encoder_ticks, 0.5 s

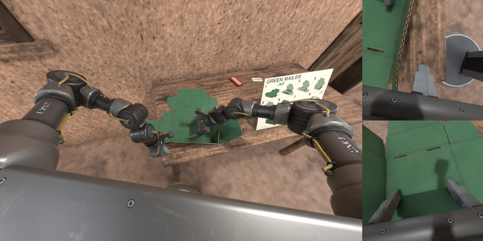R joints 72 21 -107 86 -30 10 -124, 500 8 18, -8 68 -73, 99 11 0, 95. L joints 78 32 -114 130 -48 -30 -89, 342 115 33, 5 -36 -93, -99 -12 0, 0. Torso joints 724. Base. Head 8 55. Camera 119 9 649, 57 8 -82, 14 -99 0
2871,2287,835,3025,1704,2157,637,95,2933,2415,751,3526,1498,1709,1031,0,724,0,0,2048,2140,2673

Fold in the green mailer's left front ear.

2864,2279,830,3010,1705,2158,632,95,2954,2510,771,3435,1516,1844,876,0,723,0,0,2048,2138,2673
